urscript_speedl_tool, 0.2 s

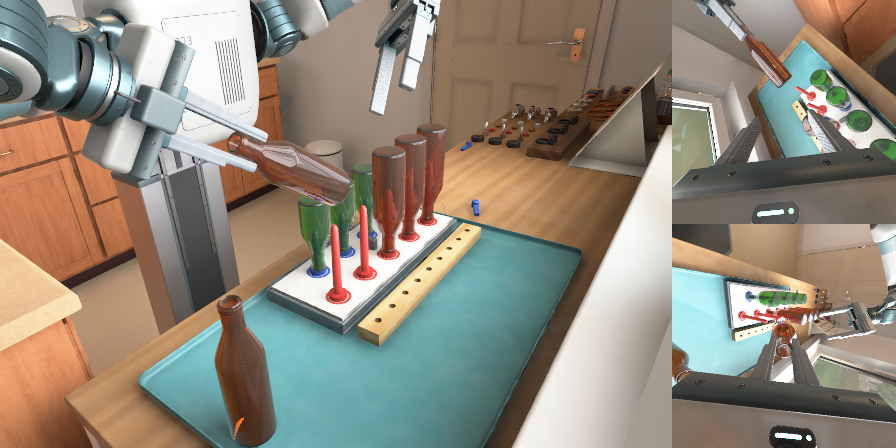R -111 167 515, 54 55 64, 40 -83 38, 26. L 80 162 738, -24 71 -66, -41 54 74, 88. Base. Camera 498, -2 47 88, 100 5 0

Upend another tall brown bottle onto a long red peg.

speedl(in_tool([-0.009, 0.078, 0.035, -0.71, 0.11, -0.09]), a=5) # right
rq_move(255) # right
speedl(in_tool([0.038, -0.034, -0.016, 0.37, 0.47, -0.14]), a=5) # left
rq_move(80) # left
set_base([0.000, 0.000, 0.00])
